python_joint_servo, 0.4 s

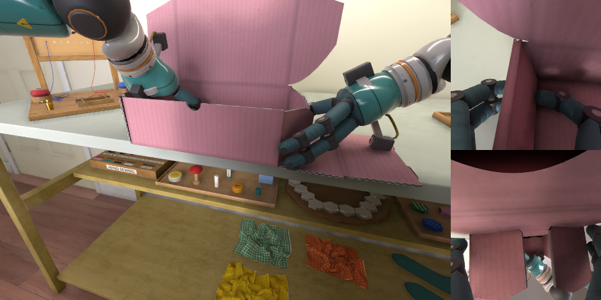R joints 74 47 -48 92 -69 52 32, 518 28 815, -6 87 -50, -100 -7 1, 126, tips 0 -86 139, 12 85 140, -12 88 138. L joints 67 74 -50 126 -150 75 -16, 568 252 815, 71 5 -70, 3 -100 -5, 21, tips 0 19 129, 12 -19 131, -12 -18 131. Torso joints 381. Base. Head 17 25. Camera 183 27 936, 86 26 -43, 29 -96 0
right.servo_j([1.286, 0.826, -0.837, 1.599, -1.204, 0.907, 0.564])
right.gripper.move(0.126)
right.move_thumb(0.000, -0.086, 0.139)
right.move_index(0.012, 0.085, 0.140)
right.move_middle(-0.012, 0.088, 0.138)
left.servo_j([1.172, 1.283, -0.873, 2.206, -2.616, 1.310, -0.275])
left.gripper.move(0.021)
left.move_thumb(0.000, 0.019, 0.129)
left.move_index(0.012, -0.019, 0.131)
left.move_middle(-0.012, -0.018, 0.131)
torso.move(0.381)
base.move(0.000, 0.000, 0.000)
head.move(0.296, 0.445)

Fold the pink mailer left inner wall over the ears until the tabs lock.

right.servo_j([1.286, 0.826, -0.836, 1.598, -1.203, 0.910, 0.559])
right.move_index(0.012, 0.086, 0.139)
right.move_middle(-0.012, 0.085, 0.139)
left.servo_j([1.232, 1.287, -0.858, 2.125, -2.371, 1.312, -0.384])
left.gripper.move(0.005)
left.move_thumb(0.000, 0.018, 0.128)
left.move_index(0.012, -0.015, 0.129)
left.move_middle(-0.012, -0.012, 0.129)
head.move(0.294, 0.445)
